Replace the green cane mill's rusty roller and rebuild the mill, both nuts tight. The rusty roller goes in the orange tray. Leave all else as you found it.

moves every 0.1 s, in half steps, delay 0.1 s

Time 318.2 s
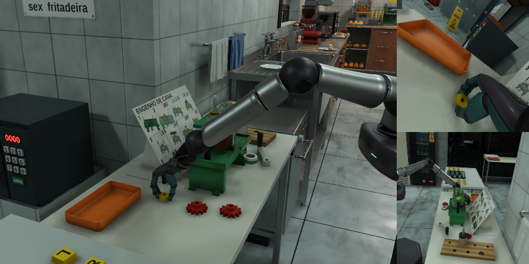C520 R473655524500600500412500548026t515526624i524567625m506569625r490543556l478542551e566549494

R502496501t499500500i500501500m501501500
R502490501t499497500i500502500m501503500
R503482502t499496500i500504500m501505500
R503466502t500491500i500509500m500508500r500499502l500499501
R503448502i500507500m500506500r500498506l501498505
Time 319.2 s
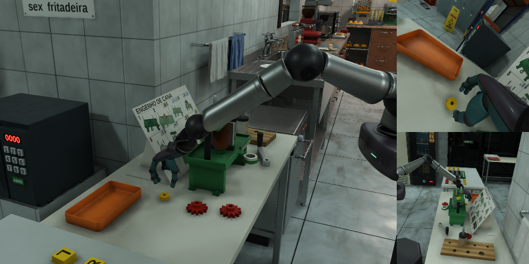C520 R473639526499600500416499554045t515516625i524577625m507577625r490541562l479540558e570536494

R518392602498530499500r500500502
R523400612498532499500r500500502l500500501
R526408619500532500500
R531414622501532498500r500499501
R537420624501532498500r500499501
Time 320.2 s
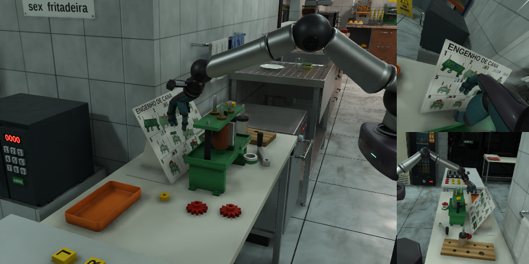C520 R484606567500600499443500582045t515516625i524577625m507577625r490540566l479539560e575522507

R589438605500534500500
R603442595501532498500
R613446583501532498500
R624450570500530500500
R631456558500530500500
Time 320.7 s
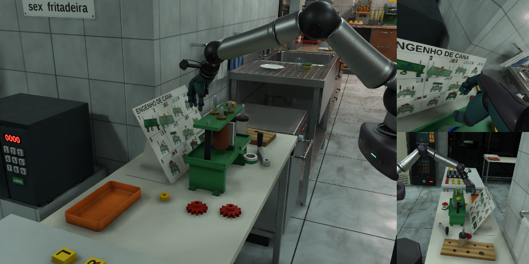C520 R504594588500600500464500593045t515516625i524577625m507577625r490540566l479539560e582512511

R633464545500530500500
R629472536500528500500
R610486525501528498500
R586500517501524498500
R554518509501518498500
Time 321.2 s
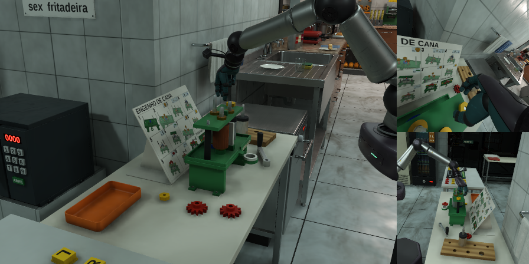C520 R527588596499600500483500598045t515516625i524577625m507577625r490540566l479539560e590503508

R530534505
R513542501500506500500
R504542500
R503532499
hold
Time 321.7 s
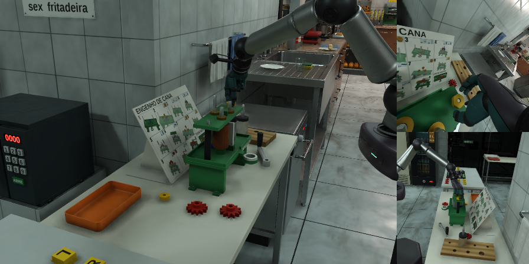C520 R532594597500600500489500599045t515516625i524577625m507577625r490540566l479539560e589505507

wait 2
R502500501
hold
Rt500503500i500498500m500497500
R500498500t500505500i500495500m500495500
R497498501t500506500m500495500
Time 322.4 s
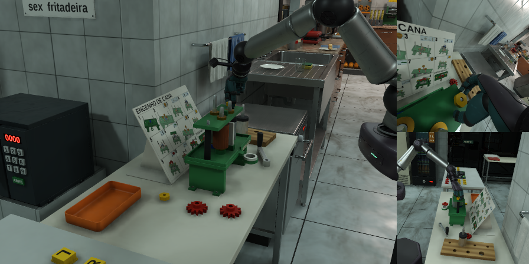C520 R532596597500600500489500599043t515518625i524576625m507575625r490540566l479539560e588506507

Rt500505500i500495500m500495500
R497498501t500505500i500495500m500495500
Rt500505500i500495500m500495500
Rt500505500i500495500m500500499
Rt501508498i499497499m500495498l500500499
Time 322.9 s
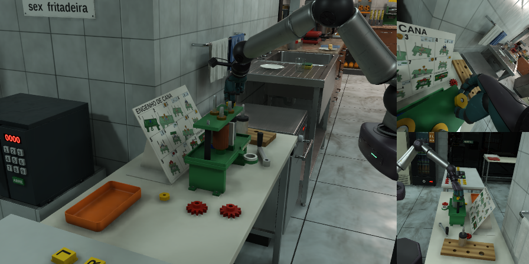C520 R531596597500600500489500599030t515524625i524568626m507570625r490540566l479539560e587506507

Rt502521494i498491498m499489496r500501498l500500498
Rt503528490i498487496m499485495r500500497l501500497
R502498501500498500500t502523493i499489497m499488496
R503500502498470499500t502523493i499488497m500487496r500500497l501501497
R503500502498428499500r500500497
R504500500498398499500l500500498
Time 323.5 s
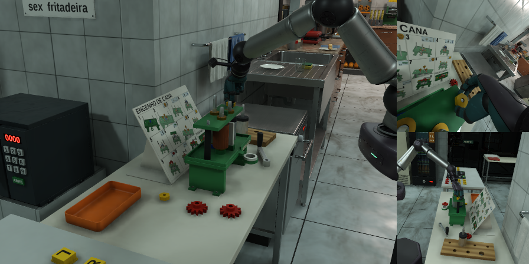C520 R531596597500600500487500599026t515526624i524567625m506569625r490540562l479539556e588506508

R503500499499390502500t501525492r500500497l500500498
R503498499501392503500t501529490i497487496m500485495l500500498e609448644
R503498499501396503500t501532488i497485495m499484494r500501497l500501498e603470643
R502498501501398503500t501533487i497484495m499483494l500501498
R502498501501398503500r499501498e590506641
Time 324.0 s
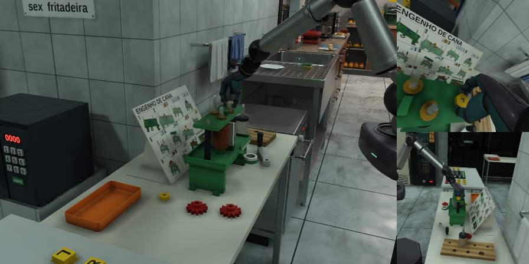C520 R531596597501600499424502565026t516526624i524566625m506568625r491541558l479540553e610494536

R502498501501388503500i498485495r499501499l500501499
R501498503500378504500
R501496503500402504500
R501496503498436506500t500533487r500502499
hold
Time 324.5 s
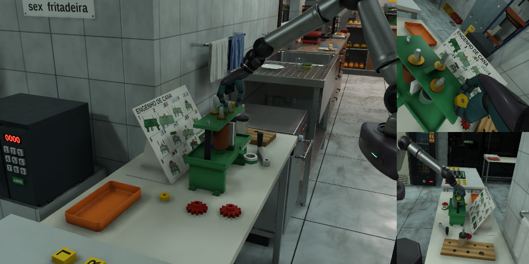C520 R532596597501600500400501501025t517526625i524566625m505567625r490542557l478541551e622499559

hold
hold
hold
Rt498528490i498488497m500488495
R499496502t499511497i499496499m500495498
Rt500499500i500501500m500501500
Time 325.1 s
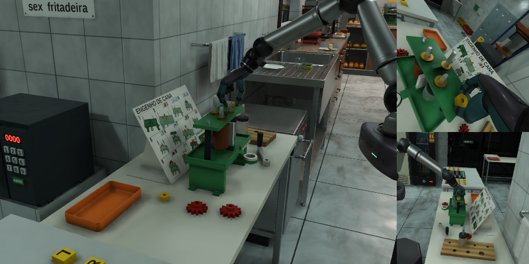C520 R532596597500600500400500492026t517525625i524566625m505567625r490543556l478541551e623500561

R497496505t500497500i500503500m500503500
R482496524t500496500i500505500m500505500
R465496539t498491499i500511500m500509500r500500503l500499503
R446498532t497493499i500507500m501507500r500498506
R436500511r500499504l501497504
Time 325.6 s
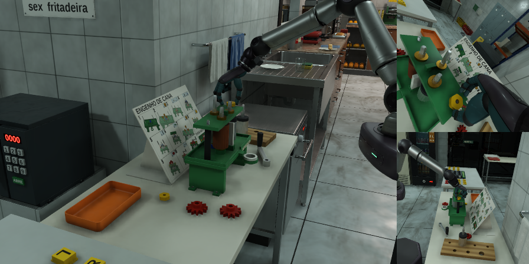C520 R527595602499600500400499493047t516514624i524576625m505576625r490543559l478541554e620503563

R440500478t498500500r500498505l501499504
R455498455t499503500r500499504l501499504
R484496440t502506500r500498503
R512498437t506507500r500500502l500500502
R540498449t511504501r500500502
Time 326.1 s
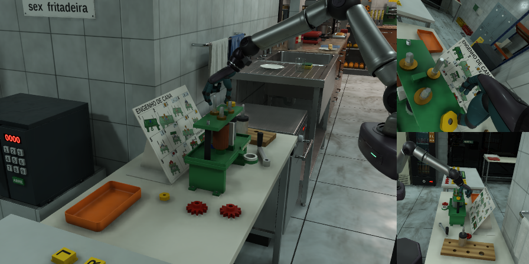C520 R519595598499600500400499492044t504517623i524577625m506577625r490540564l479539558e615505562

R560498470t514497502l500500501
R562500507t511491502
R552502538t505489502
R524502556t499488501
R495502559t495490501
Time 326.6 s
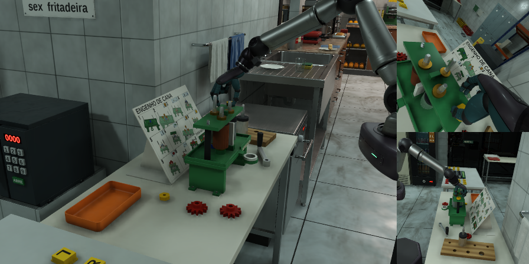C520 R528595595499600500400499492045t526517624i524576625m506577625r490540566l479539559e621501560

R468500546t494494500
R449500524t493501500
R447500490t491508500
R455498459500500500500t492514500
R481498440t497517500
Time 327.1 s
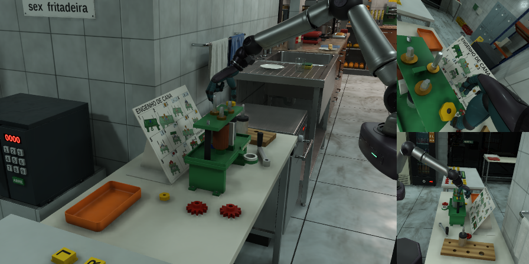C520 R521595601500600500400500493056t509506624i524576625m506577625r490540566l479539559e615505563

R509498434t504516500
R540498449t509510500
R557498470t513503501
R562500507t511495502
R552502538t507490502
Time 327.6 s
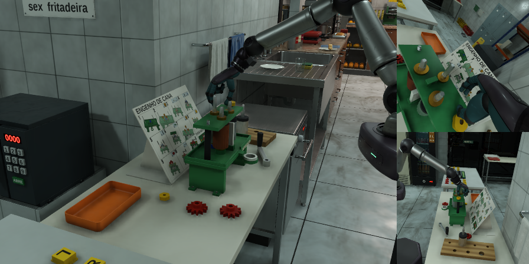C520 R525595592500600500400500492031t518530622i524576625m506577625r490540566l479539559e619501559

R526502555t502486502
R499502561t495485502
R470502550t490486502
R451502532t485493501
R446502499t485505500
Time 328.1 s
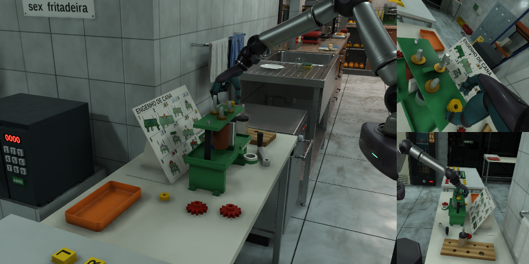C520 R525595601500600500400500493059t522502625i524576625m506577625r490540566l479539559e618504563

R454502464t489512500
R482500443t495516500
R511498435t502516500
R538498448t509512500
R558500469t513504501
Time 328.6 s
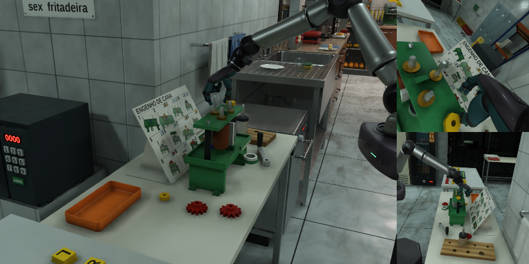C520 R520595594500600500400500492035t504527622i524576625m506577625r490540566l479539559e616503560

R562500504t512495502
R553502536t509489502
R528502556t504483503
R499504564t497481503
R471502553t493481502
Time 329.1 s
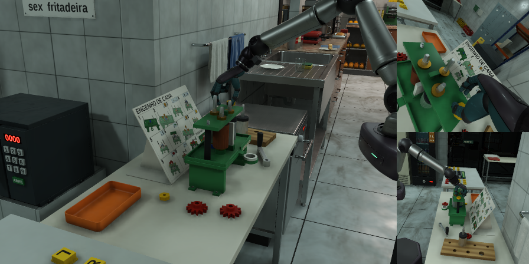C520 R527594596500600499400500492040t533521623i524576625m506577625r490540566l479539559e620502561

R454502535t485486501
R448502502t480500501
R452502467t485511501
R477502443t491515500
R507500433t499518500
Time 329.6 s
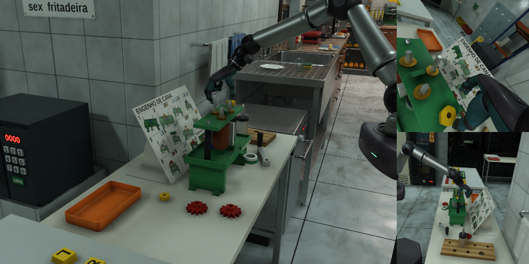C520 R520594599500600500400500493057t503504623i524576625m506577625r490540566l479539559e615505562

R528500435t508517501
R541500443t513511501
R552502460t515500502
R561502487t513493502
R555502526t507493501
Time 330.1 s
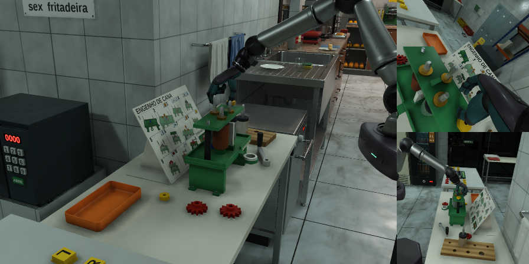C520 R525594590500600500400500492037t511524623i524576625m506577625r490540566l479539559e619500558

R546502554t503494501
R532502554t499495501
R518500538
hold
hold
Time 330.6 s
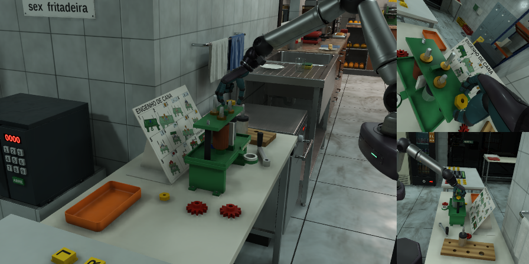C520 R532595597500600499400500493045t516517625i524576625m506577625r490540566l479539559e624500561

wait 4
R502498497
R500498496
hold
hold
hold
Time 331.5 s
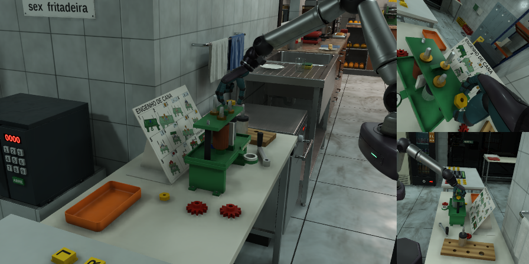C520 R532595597500600499400500493045t515517625i524576625m506577625r490540566l479539559e624500561

hold
R504496498t500506500i500495500m500495500
R505494496
Rt500506500m500495500
Rt499505500i500496500m500495500
Rt499505500i500496500m500495500
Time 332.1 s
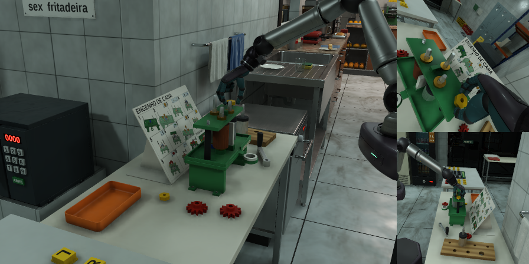C520 R532594597500600500400500493034t516523625i524572625m506571625r490540566l479539559e624500560

Rt500505500i500496500m500498500
Rt500500499i500496500m500500499
R502498497500494500500t500502499i499500500m500498499
R502500497500460500500t501511497i499497499m500494498r500500499l500500499
R501498498500422500500t501518496i499494499m500491498r500500497l501500497
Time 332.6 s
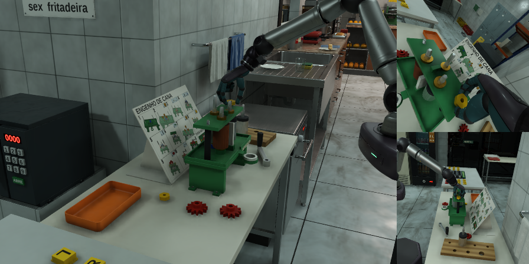C520 R532594597500600500400500491030t515524624i523568625m506570625r490540566l479539559e624500560

R503498499500390500500t502518495i500492498m500491497
R503498499499374502500m500491497r500500497l501501497
R503498499499368502500t502520495i499492498m500490497r500500497l501501497
R501498498499366502500t502522494i498492498m500489497
R502498497500366500500t502524492i498491497m500489496r500500497l500500498
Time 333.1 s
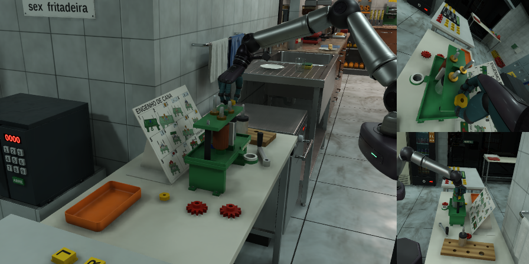C520 R532594597500600500438500422027t515526624i524567625m506569625r490540561l479540555e617517575

R502498497500372500500l500500498
R502496497500404500500t502524493r500501497l500500498
R502492497l500501498
R503486495
R502478494t501524492r499501498
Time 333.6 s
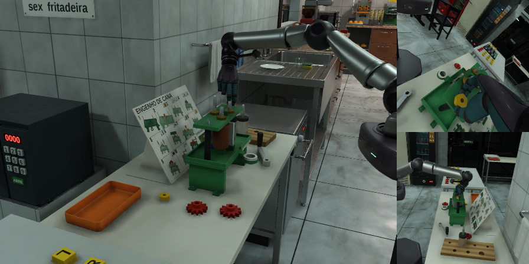C520 R532594597499600500491500400026t516526624i524567625m506569625r490541558l479540552e604531577

R500470496
R501464498l500501499
R506464509500512500500
R512470526500524500500
R520488551500538500500
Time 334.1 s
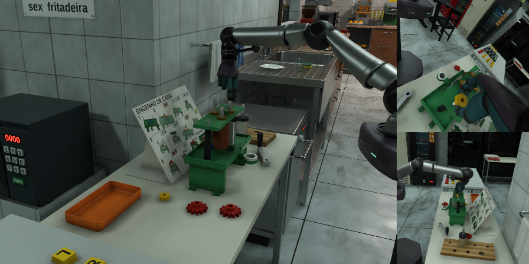C520 R532589597500600500490500400026t515527624i524568625m506569625r490542556l478542551e603530576

R527506572500546500500
R532528583500550500500
R533546585500552500500
R531560574500552500500
R527570562500554500500
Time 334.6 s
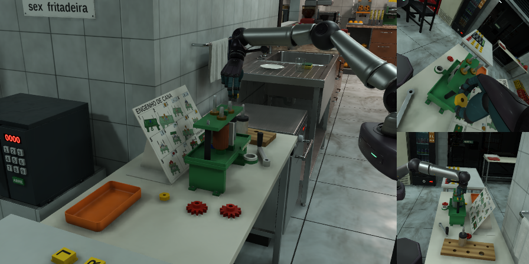C520 R538593613500600499458500409026t515527624i524568625m506569625r490542556l478542551e611532582

R520580546500554500500
R516586534500554500500
R512592522502554501500
R512598515502554501500
R510602511502554501500
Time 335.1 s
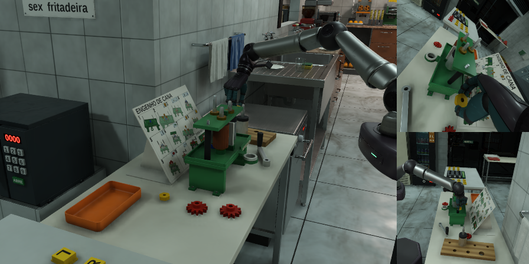C520 R540608620500600499431500427026t515527624i524568625m506569625r490542556l478542551e618532585

R509606508500554500500t501522493m500488496r500501500
R508610510500554500500
R510614511500554500500
R510620514502552501500
R510624514502550501500
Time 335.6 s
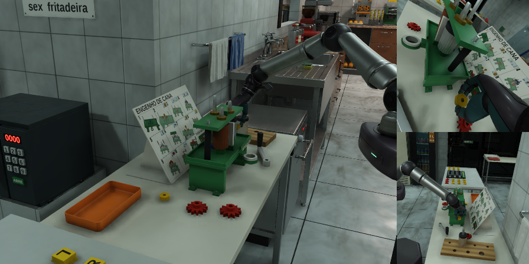C520 R542632623500600499409500460026t515527624i524568625m506570625r490543556l478542551e623535588

R506616509502544501500
R504602505502536501500
R503578502
R503562499
R503544499
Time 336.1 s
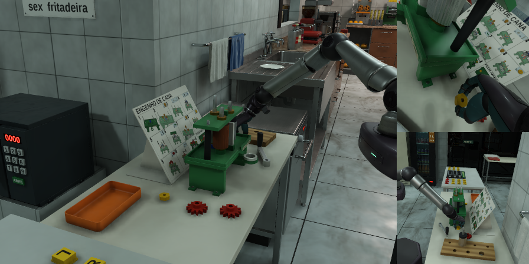C520 R543650624500600499402500480026t515527624i524568625m506570625r490543556l478542551e623542591

R501534498
R501520498
hold
R501502498
hold
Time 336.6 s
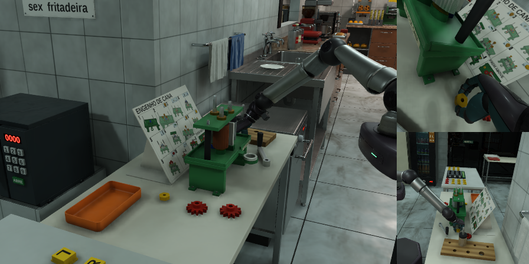C520 R543655624499600500402499481026t515527624i524567625m506569625r490543556l478542551e623547592

hold
Rt501511497i499495499m500493498
R501498498t500501500i500500501m500499500
R503488499t500498500i500502500m500502500
R503476499t500496500i500504500m500504500
R503466499t500491500i500509500m500508500r500499502l500499501
R502462497i500509500m500508500r500499504l501497503
R502472497t500495500i500504500m500503500l501498505
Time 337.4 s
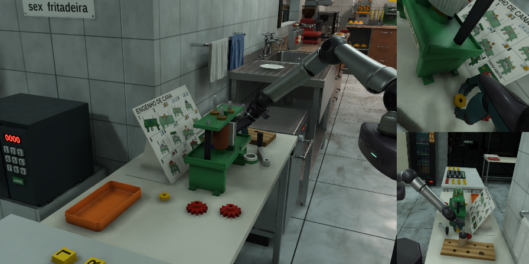C520 R543653624500600500402500481036t515522624i524572625m506574626r490542557l478541551e623545592

Rr500499506
Rr500499505l500500502
Rr500499505l500500502
Rr500500502
Rr500500502l500500502
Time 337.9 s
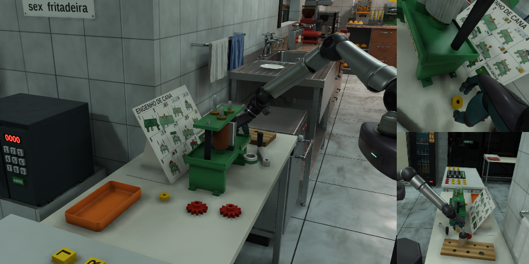C520 R543650624500600500402500481045t515517624i524577625m506577626r490540565l478539557e623542591

Rr500500501
Rt500497501i500505501m500501500r500499501
Rt500488501i499513502m500509501r500498512l501498505
Rt500479500i498523500m499519501r498509538l501500526
Rt500476498i498522498m498525500r496542553l498523547
Rt500482498i498514498m498520499r496567540l491558541
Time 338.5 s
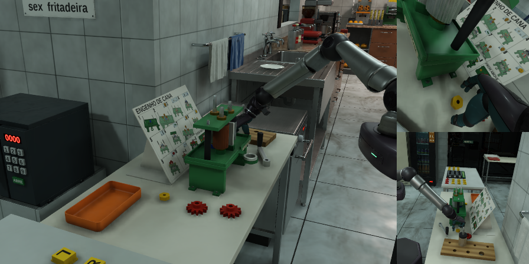C520 R543650624500600500402500481085t515497625i522599626m505595627r488549606l479539587e623542591

Ri499507498r498551517l492563517
Rr502527501l496541496
Rr502510498l500516493
R501496498r501506499
R499488497500502500500
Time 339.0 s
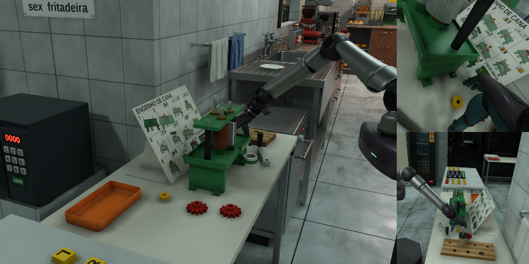C520 R543650624500600500402500481096t515488623i521603625m504606626r488605622l472603603e623542591

R497474498
R493450496498506499500
R488426492498508499500
R480398490498514499500e489424465
R474378485497516501500e487412454
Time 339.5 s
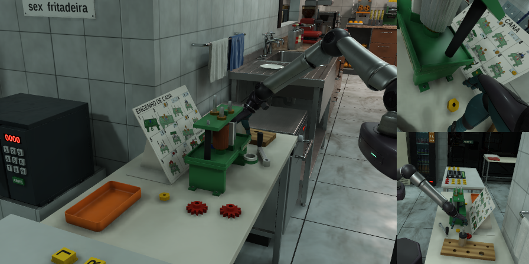C520 R541640624500600499401500485096t515488623i521603625m504606626r488607622l472604602e623535589

R469366478497520501500
R466360471497520501500
R468362461497522501500
R469362452497524501500
R472368439496526500500
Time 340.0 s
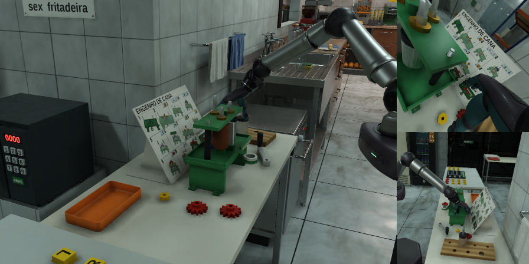C520 R535615618499600497400499498096t515488623i521603625m504606626r488607622l472604602e621516577

R474372429496526500500
R475380417494526501500
R475390406494526501500
R476404394496528502500
R473420383497528501500
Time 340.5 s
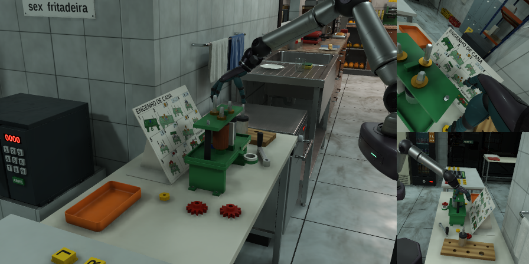C520 R529593603498600494401499516096t515488623i521603625m504606626r488607622l472604602e621500558

R470440373497526501500
R466458369496526500500
R463482369496524500500
R465502377496524500500
R471524401497522501500
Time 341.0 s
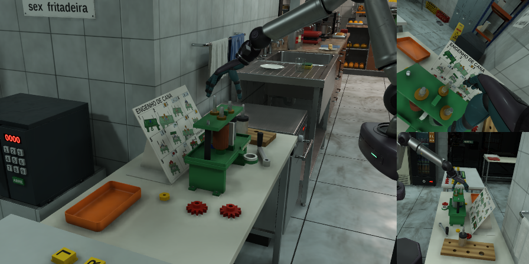C520 R523585581497600493405500531096t515488623i521603625m504606626r488607622l472604602e619491542

R480536428497518501500
R489546457497512501500
R497548479
R500548493
R501548498
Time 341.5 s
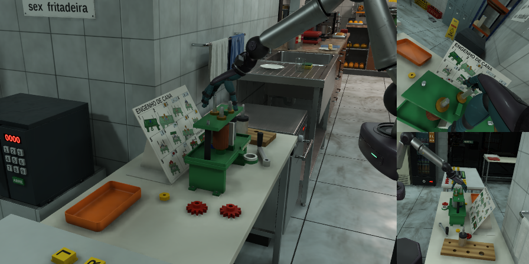C520 R519592569496600491409500541096t515488623i521604625m504606626r488607622l472604602e614491534

R503542499
R503536499
R502524501
hold
hold
